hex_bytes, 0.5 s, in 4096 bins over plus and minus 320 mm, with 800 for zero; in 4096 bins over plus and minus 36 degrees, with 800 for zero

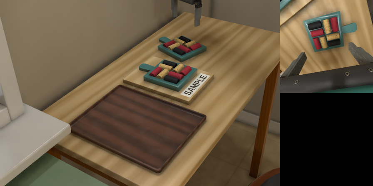R 150 598 1348, 1 100 -1, -62 2 79, 110. Camera 729, -2 57 82, 100 4 0

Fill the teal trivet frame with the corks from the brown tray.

7FE7FA7CB7D87FF7FF001
